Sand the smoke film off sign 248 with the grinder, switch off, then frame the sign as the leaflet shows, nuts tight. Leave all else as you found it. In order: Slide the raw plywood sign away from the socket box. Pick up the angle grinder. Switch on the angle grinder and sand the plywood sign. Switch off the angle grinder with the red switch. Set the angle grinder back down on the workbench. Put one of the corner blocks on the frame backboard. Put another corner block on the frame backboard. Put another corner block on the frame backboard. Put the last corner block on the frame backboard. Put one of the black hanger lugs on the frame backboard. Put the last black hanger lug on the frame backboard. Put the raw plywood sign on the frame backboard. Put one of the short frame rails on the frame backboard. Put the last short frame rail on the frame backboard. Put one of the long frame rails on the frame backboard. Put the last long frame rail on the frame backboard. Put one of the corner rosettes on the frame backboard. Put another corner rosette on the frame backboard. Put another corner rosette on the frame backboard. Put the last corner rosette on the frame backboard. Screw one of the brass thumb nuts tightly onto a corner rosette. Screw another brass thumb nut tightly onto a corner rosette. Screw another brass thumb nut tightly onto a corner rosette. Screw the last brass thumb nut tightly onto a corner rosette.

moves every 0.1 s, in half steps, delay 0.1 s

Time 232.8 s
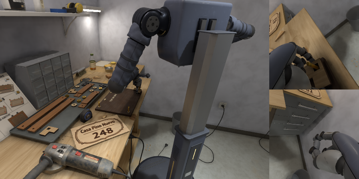C526 R621606584500600500441500581000t533578594i529609622m505540564r490538559l478537554e686519517 L512638525500600500472500404040t514492624i515419625m506455562r490457556l478458551e480583427

L500512500
hold
hold
Lt501490500i500508500
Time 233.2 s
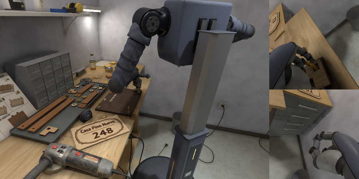C526 R621606584500600500441500581000t533578594i529609622m505540564r490538559l478537554e686519517 L512639525500600500472500404040t514492624i515419625m506455562r490457556l478458551e480583427

Lt500497500i500503500
Lt500501500i500499500
Lt500502500i500498500
Lt500503500i500497500
Lt500504500i500496500
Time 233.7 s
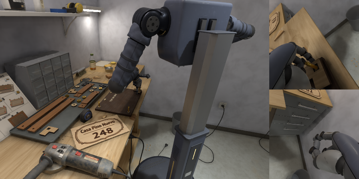C526 R621606584500600500441500581000t533578594i529609622m505540564r490538559l478537554e686519517 L513639525500600500472500404043t514494624i515417625m506455562r490457556l478458551e480583427

Lt501506500i501493500m500501505r500502504l500502504
Lt501506500i500494500m500502507r500501503l500501503
Lm500501508r500502507l501502506
Lt502504500m500500506r500501504l500500503
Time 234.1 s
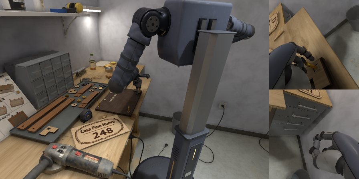C526 R621606584500600500441500581000t533578594i529609622m505540564r490538559l478537554e686519517 L513639525500600500472500404050t514499624i515410625m506456568r490459559l478459554e480583427

L501500498m500500505l500500503
L501490498t501502500r500500502l500500502
L500476500t501500500r500500502
L497458501t499496500r500500502
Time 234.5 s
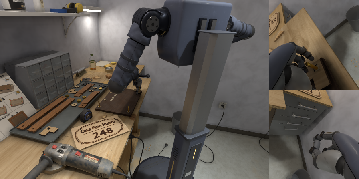C526 R621606584500600500441500581000t533578594i529609622m505540564r490538559l478537554e686519517 L513638525500600500472500404053t516502624i515410625m506456574r490460563l478460558e480583427

L497444501t499495500r500500502l500500501
L497440497500498500500
L493444491500492500500l500501501
L478458478500484500500r500500501l501501501
